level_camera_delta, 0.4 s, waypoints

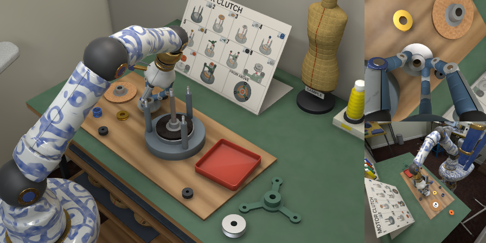R -151 1018 1289, -35 92 19, 49 0 87, 18, tips 0 -36 146, 5 4 145, -7 5 145. Base. Camera 1872, -4 66 75, 100 5 0

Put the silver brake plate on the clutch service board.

R500523499500500499486t500513496i486491490m512492492 B500500500
